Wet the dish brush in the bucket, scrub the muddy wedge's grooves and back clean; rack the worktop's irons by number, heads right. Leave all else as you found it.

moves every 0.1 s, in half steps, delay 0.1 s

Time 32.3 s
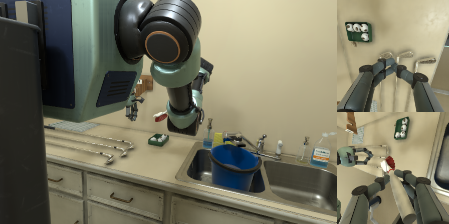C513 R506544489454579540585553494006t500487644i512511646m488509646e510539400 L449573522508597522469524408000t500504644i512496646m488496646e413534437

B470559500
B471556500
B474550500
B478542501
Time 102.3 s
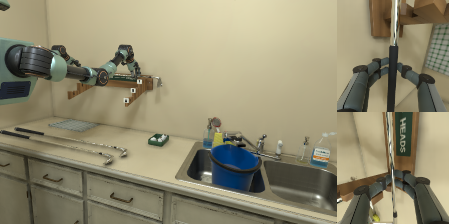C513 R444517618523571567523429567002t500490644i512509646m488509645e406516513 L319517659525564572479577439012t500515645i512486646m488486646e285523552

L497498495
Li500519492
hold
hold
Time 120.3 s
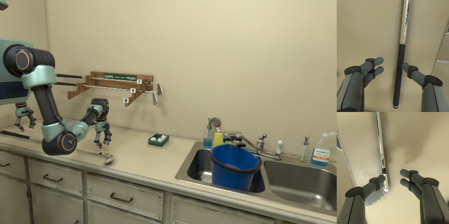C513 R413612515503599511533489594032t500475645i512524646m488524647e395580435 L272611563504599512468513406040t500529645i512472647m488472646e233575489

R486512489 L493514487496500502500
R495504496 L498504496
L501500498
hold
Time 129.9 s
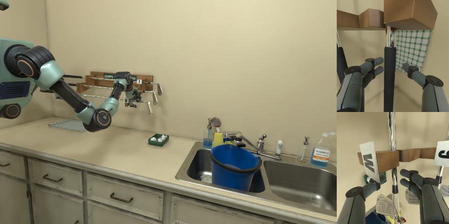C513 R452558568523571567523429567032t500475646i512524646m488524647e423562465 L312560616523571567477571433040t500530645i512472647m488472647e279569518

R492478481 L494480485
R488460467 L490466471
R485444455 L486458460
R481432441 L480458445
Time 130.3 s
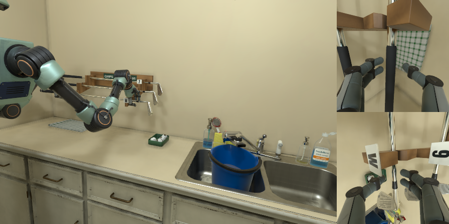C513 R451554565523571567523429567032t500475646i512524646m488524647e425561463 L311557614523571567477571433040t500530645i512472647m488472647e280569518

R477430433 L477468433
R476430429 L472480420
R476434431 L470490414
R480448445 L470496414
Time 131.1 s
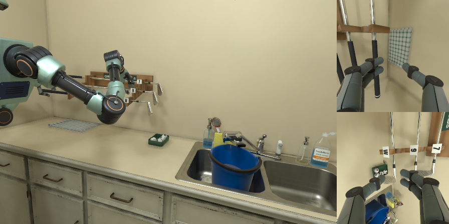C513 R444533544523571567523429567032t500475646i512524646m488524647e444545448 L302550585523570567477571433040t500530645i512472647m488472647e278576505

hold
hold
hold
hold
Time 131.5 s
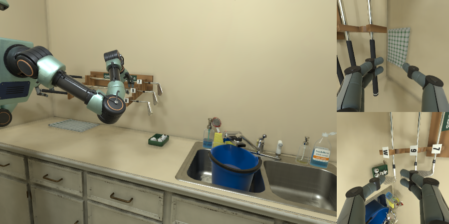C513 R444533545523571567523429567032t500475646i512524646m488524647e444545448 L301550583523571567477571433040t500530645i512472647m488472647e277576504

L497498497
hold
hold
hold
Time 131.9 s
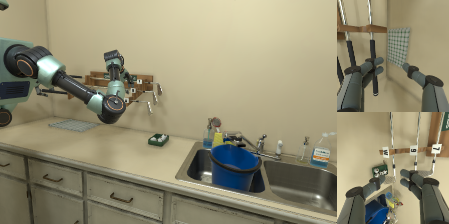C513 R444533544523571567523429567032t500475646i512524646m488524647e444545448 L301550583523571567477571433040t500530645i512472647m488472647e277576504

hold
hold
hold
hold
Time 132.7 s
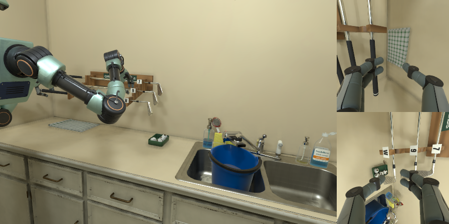C513 R444533545523571567523429567032t500475646i512524646m488524647e444545448 L301550583523571567477571433040t500530645i512472647m488472647e277576504

hold
hold
hold
hold
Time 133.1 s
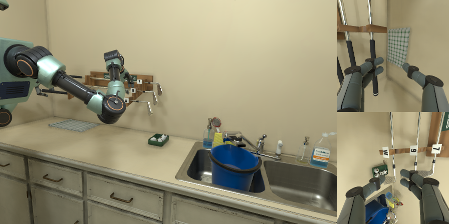C513 R444533545523571567523429567032t500475646i512524646m488524647e444545448 L301550583523571567477571433040t500530645i512472647m488472647e277576504

done
